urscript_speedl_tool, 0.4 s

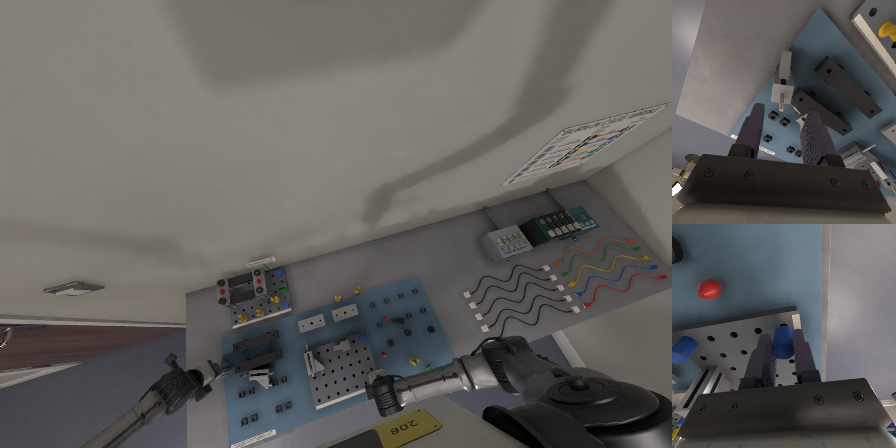R 140 937 -163, 0 100 0, 28 0 -96, 23. L -403 852 -131, -2 100 1, 73 0 69, 44. Base. Camera 1009, 0 90 43, 100 0 0

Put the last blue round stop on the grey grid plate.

speedl(in_tool([0.000, 0.001, 0.008, 0.00, 0.00, 0.00]), a=5) # right
rq_move(255) # right
speedl(in_tool([0.007, -0.005, 0.004, 0.00, -0.02, -0.01]), a=5) # left
rq_move(137) # left
set_base([0.000, 0.000, 0.000])
